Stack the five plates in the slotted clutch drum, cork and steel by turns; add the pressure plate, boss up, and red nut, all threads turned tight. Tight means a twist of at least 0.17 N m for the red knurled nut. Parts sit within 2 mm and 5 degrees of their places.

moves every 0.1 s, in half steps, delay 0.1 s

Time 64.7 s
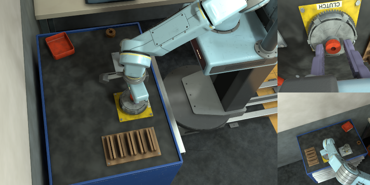C559 R510721382501600499541499409034e572622400

R490500487500394500500
R492500486498388499500
R494500487498386499500
R497498486499388502500
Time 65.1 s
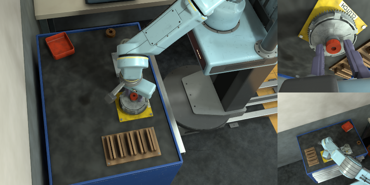C559 R508721380501600500593499464034e564618406

R500500483499386502500
R504500484500388500500
R508500486500388500500
R511500489500388500500
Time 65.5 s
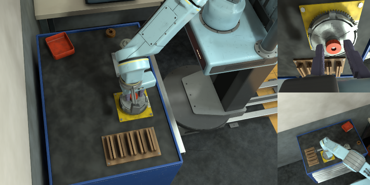C559 R508721376501600499588500547034e557616412

R514500491500386500500
R515500495500386500500
R514500497499386502500
R515500499499386502500
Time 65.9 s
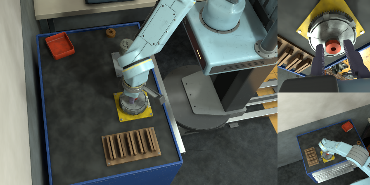C559 R511721374501600499522500598034e552614418

R516500504500388500500
R514500508500388500500
R513500510500388500500
R511500511500388500500
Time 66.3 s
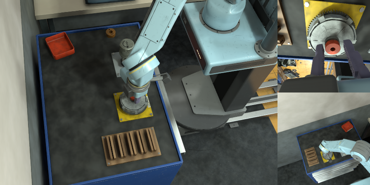C559 R514721375501600499439501579034e546613424

R508500514499388502500
R502500516499388502500
R501500515500386500500
R498502516500386500500
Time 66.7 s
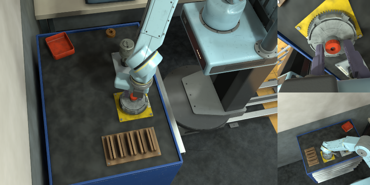C559 R516721378500600499400500507034e540612431

R494500515499388502500
R491500512499390502500
R489502511500392500500
R486500508500394500500
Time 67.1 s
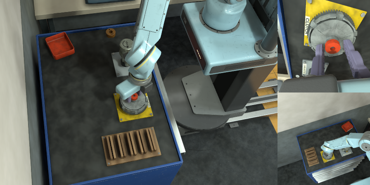C559 R515721381500600499429500429034e533614438

R485500505500396500500
R487500501500396500500
R487502499500396500500e454534536
R488502498497404501500e445544541
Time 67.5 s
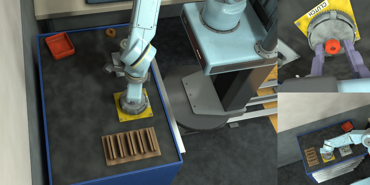C559 R512721382501600500502500400034e526618444

R490500494497418501500e462534526
R495498492500442500500
R500500496500474500500
R500502500500494500500
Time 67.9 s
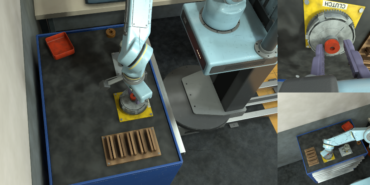C559 R510721381501600499559499419034e518625449

hold
R501500498
hold
R500500500500502500487
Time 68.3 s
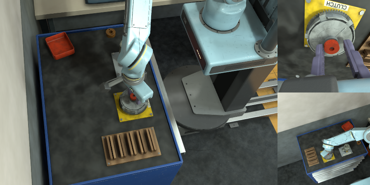C559 R510721381501600499561499421034e518625449

R502498501502518501500
R506498502502538501500
R510498502502564501500e536468473
R509498504501590498500e549458463
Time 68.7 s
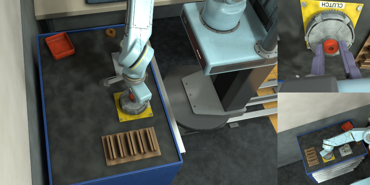C559 R510721381500600500544500410025e519624448

R512498502500602500500
R511498500500604500494
R512498496500606500500
R510498495500606500500
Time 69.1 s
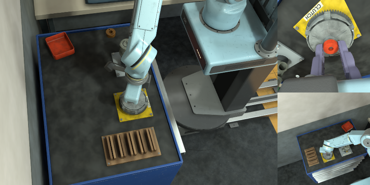C559 R513721381501600500469500405024e527617442

R509498493500608500500
R508498490500610500500
R504498489500612500500
R502498488500612500500
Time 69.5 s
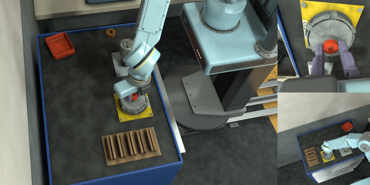C559 R515721380501600500409500458024e534613436

R501498487500614500500
R497498486500614500500
R494498487502612501500
R492498488502614501500
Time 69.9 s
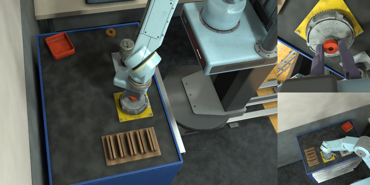C559 R515721377501600500409501541024e541612429

R490498492500614500500
R488498493499614502500
R487498495500614500500
R486498499500612500500
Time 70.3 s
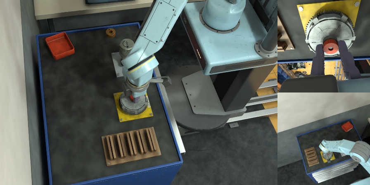C559 R513721375501600500472500596024e548613422

R487498501502614501500
R488498504502614501500
R489498506502612501500
R490498509502614501500
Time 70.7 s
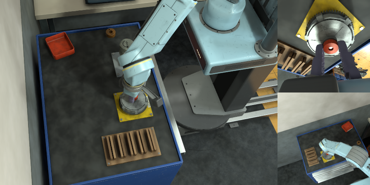C559 R510721376501600500555500584024e553614416

R491498512502614501500
R495498513500614500500
R497498514500612500500
R501498513502612501500
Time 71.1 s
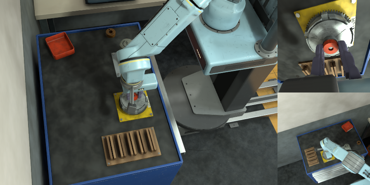C559 R509721378501600500599499512024e560616410

R503498514502612501500
R506498513502614501500
R508498512501614503500
R510498508501612503500
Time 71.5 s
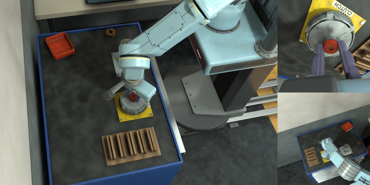C559 R510721380501600500574499432024e568619404

R510498506500604500500
R509500505500586500500e542534465
R507498503500558500500e541538467
R504498501502528501500
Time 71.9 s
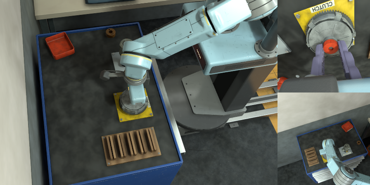C559 R511721381501600500511500401024e577625396

hold
hold
R499500504498480499510
R493500506497456501500
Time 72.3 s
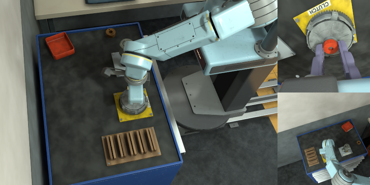C559 R512721381501600500504500400024e580629394

R490500505500426500500
R488500498500400500500
R487500490500388500500
R487498489500386500500
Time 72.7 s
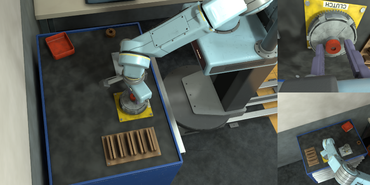C559 R509721381500600499563499422034e574624399

R492500486500388500500
R495500485500388500500
R498500484500386500500
R501500486500386500500
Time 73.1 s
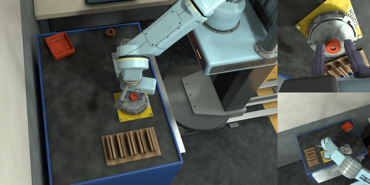C559 R508721378500600500600500497034e565619405

R506498485500388500500
R508500486500388500500
R511500489500388500500
R512500492500386500500
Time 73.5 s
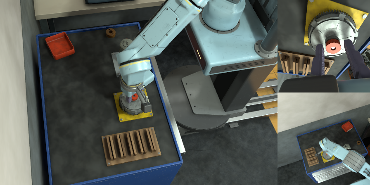C559 R509721375500600499568500574034e558616411

R515500495500386500500
R516500498500388500500
R517500500500388500500
R516500504500388500500
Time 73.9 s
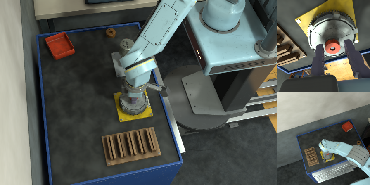C559 R512721374501600499498501600034e553614417

R512500507499386502500
R511500511499386502500
R510500513500386500500
R508500514500388500500
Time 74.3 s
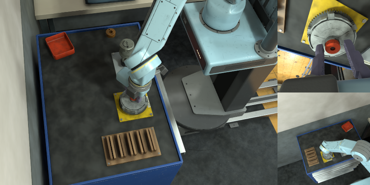C559 R515721376500600499416501555034e547612424

R505500515500388500500
R501500515499388502500
R496502516499388502500
R494500515500386500500
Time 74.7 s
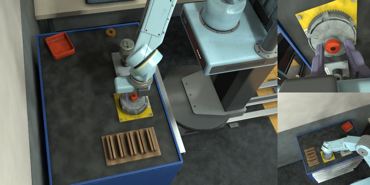C559 R516721379500600499404500473034e540612431

R490500513500386500500
R487500510499388502500
R486502508499392502500
R487500506500390500500
